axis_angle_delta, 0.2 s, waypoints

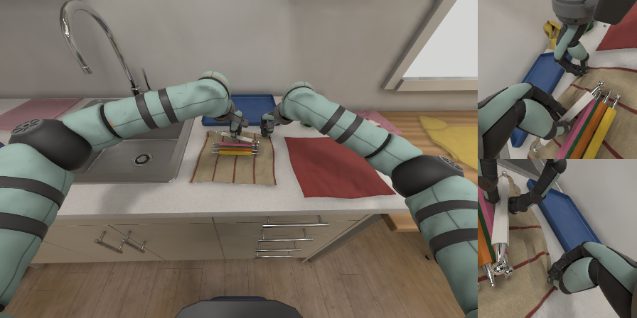R 648 -100 927, 0 0 -100, 92 38 0, 0, tips 13 39 103, 18 46 105, 3 43 104. L 605 10 963, 0 0 -100, -93 36 0, 9, tips 13 -28 105, 18 -50 106, 3 -50 106. Base. Head 0 35. Camera 192 0 1294, 68 0 -73, 0 -100 0

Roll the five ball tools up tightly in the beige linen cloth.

right position: 0.0 0.0 0.0; thumb: 0.4 2.5 -1.4; index: -0.1 -1.8 -0.9; middle: 0.1 -0.7 -0.4
left position: -1.4 0.1 -0.2; rotation: 0.00 0.12 0.99 4.5; gripper: 0.0; thumb: 0.1 -0.9 -0.2; index: 0.0 0.5 -0.2; middle: 0.0 0.3 -0.1
base: 0.0 0.0 0.0
